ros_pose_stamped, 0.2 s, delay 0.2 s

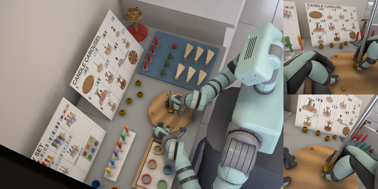R 363 -8 842, 21 30 -93, 80 -60 -1, 22, tips 12 21 105, 19 55 106, 3 56 106. L 360 78 839, 0 -70 -72, -100 0 -1, 16, tips 13 -25 105, 18 -54 105, 3 -53 105. Base. Camera 105 700 2453, 23 -41 -89, -93 -35 -8
right_pose: {position: {x: 0.3629, y: -0.0081, z: 0.8415}, orientation: {x: -0.879, y: -0.439, z: -0.162, w: 0.088}}
right_gripper: {position: 0.0223}
right_thumb: {thumb_x: 0.0122, thumb_y: 0.0208, thumb_z: 0.1045}
right_index: {index_x: 0.0190, index_y: 0.0550, index_z: 0.1057}
right_middle: {middle_x: 0.0034, middle_y: 0.0564, middle_z: 0.1058}
left_pose: {position: {x: 0.3603, y: 0.0780, z: 0.8390}, orientation: {x: 0.653, y: -0.657, z: 0.269, w: 0.264}}
left_gripper: {position: 0.0159}
left_thumb: {thumb_x: 0.0127, thumb_y: -0.0248, thumb_z: 0.1048}
left_index: {index_x: 0.0177, index_y: -0.0536, index_z: 0.1053}
left_middle: {middle_x: 0.0034, middle_y: -0.0529, middle_z: 0.1050}
base: {forward: 0.0000, left: 0.0000, turn_left: 0.000}

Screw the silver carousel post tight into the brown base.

right_pose: {position: {x: 0.3636, y: -0.0081, z: 0.8408}, orientation: {x: -0.693, y: -0.698, z: -0.126, w: 0.131}}
right_gripper: {position: 0.0304}
right_thumb: {thumb_x: 0.0123, thumb_y: 0.0157, thumb_z: 0.1045}
right_index: {index_x: 0.0189, index_y: 0.0594, index_z: 0.1057}
right_middle: {middle_x: 0.0034, middle_y: 0.0606, middle_z: 0.1057}
left_pose: {position: {x: 0.3596, y: 0.0774, z: 0.8342}, orientation: {x: 0.655, y: -0.656, z: 0.265, w: 0.265}}
left_gripper: {position: 0.0174}
left_thumb: {thumb_x: 0.0128, thumb_y: -0.0248, thumb_z: 0.1048}
left_index: {index_x: 0.0177, index_y: -0.0531, index_z: 0.1058}
left_middle: {middle_x: 0.0023, middle_y: -0.0560, middle_z: 0.1070}
base: {forward: 0.0001, left: 0.0000, turn_left: 0.000}
